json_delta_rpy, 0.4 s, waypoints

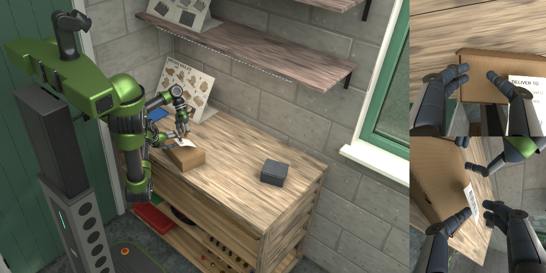R 489 -30 1022, 86 -24 -45, 40 -24 88, 19, tips 0 -19 145, 12 17 146, -12 17 146. L 610 47 972, 0 0 -100, -24 -97 0, 31, tips 0 25 146, 12 -23 147, -12 -23 147. Camera -544 -1166 2274, 58 53 -62, 67 -74 0

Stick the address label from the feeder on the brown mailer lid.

{"right": {"position": {"x": 16.0, "y": 11.1, "z": -3.3}, "rotation": {"roll": 1.0, "pitch": -0.4, "yaw": -1.0}, "grip": 0.16, "thumb": {"thumb_x": 0.0, "thumb_y": 0.1, "thumb_z": 0.0}, "index": {"index_x": 0.0, "index_y": -0.2, "index_z": -0.1}, "middle": {"middle_x": 0.0, "middle_y": 0.1, "middle_z": 0.0}}, "left": {"position": {"x": 0.3, "y": 1.6, "z": 0.0}, "rotation": {"roll": 0.2, "pitch": 0.0, "yaw": 0.5}, "thumb": {"thumb_x": 0.0, "thumb_y": 0.3, "thumb_z": 0.2}, "index": {"index_x": 0.0, "index_y": -1.0, "index_z": 0.5}, "middle": {"middle_x": 0.0, "middle_y": 0.1, "middle_z": 0.1}}}
